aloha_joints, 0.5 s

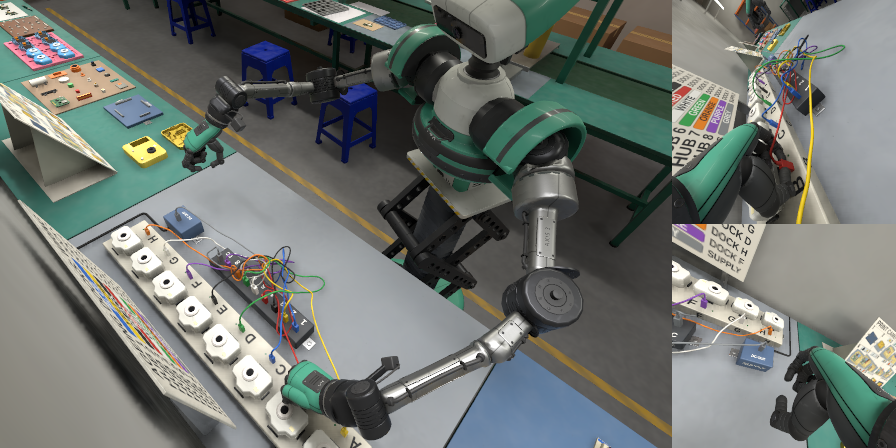R joints 60 39 -41 83 45 -74 22, 638 -251 144, -1 0 -100, 100 8 -1, 11, tips 17 28 106, 18 66 107, 7 44 74, -10 40 66, -21 39 60. L joints 63 56 -64 60 117 -59 -85, 586 363 37, 20 -2 -98, -38 92 -10, 2, tips 17 -34 106, 18 -57 109, 6 -45 63, -10 -42 57, -22 -42 51. Torso joints 273. Base. Camera 658 577 796, -31 -59 -74, -91 40 6
[1.100, 0.974, -1.118, 1.042, 2.041, -1.026, -1.480, 0.02, 0.017, -0.034, 0.106, 0.018, -0.057, 0.109, 0.006, -0.045, 0.063, -0.010, -0.042, 0.057, -0.022, -0.042, 0.051, 1.041, 0.687, -0.714, 1.448, 0.788, -1.295, 0.380, 0.12, 0.017, 0.028, 0.106, 0.018, 0.066, 0.107, 0.007, 0.044, 0.074, -0.010, 0.040, 0.066, -0.021, 0.039, 0.060, 0.273, 0.000, 0.000, 0.000]

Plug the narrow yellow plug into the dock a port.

[1.082, 0.947, -1.117, 1.002, 2.045, -1.022, -1.510, 0.00, 0.020, -0.054, 0.094, 0.024, -0.036, 0.093, 0.006, -0.044, 0.063, -0.010, -0.042, 0.057, -0.021, -0.042, 0.050, 1.045, 0.681, -0.716, 1.438, 0.786, -1.293, 0.378, 0.12, 0.017, 0.029, 0.106, 0.017, 0.066, 0.107, 0.007, 0.044, 0.074, -0.010, 0.040, 0.066, -0.021, 0.039, 0.059, 0.272, 0.000, 0.000, 0.000]
